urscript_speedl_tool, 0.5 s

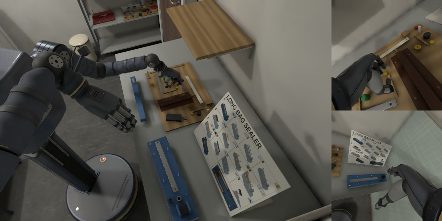R -192 493 348, 0 100 0, 95 0 -30, 96, tips 15 -12 123, 21 106 124, 4 106 125, -13 107 122, -28 104 102. L -20 877 823, 1 99 -14, -96 -3 -27, 19, tips 17 -23 106, 17 -69 107, 6 -44 74, -10 -40 66, -21 -39 59. Camera 931, -6 80 60, 100 8 0

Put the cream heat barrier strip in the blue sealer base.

speedl(in_tool([0.000, 0.000, 0.000, 0.00, 0.00, 0.00]), a=5) # right
rq_move(0) # right
set_thumb([0.000, 0.000, 0.000]) # right
set_index([0.000, 0.000, 0.000]) # right
set_middle([0.000, 0.000, 0.000]) # right
set_ring([0.000, 0.000, 0.000]) # right
set_little([0.000, 0.000, 0.000]) # right
speedl(in_tool([0.033, -0.191, 0.024, 0.03, 0.12, -0.02]), a=5) # left
rq_move(213) # left
set_thumb([-0.001, -0.003, 0.000]) # left
set_index([0.001, 0.001, 0.000]) # left
set_middle([0.001, 0.001, 0.000]) # left
set_ring([0.000, 0.000, -0.002]) # left
set_little([0.001, -0.001, 0.001]) # left
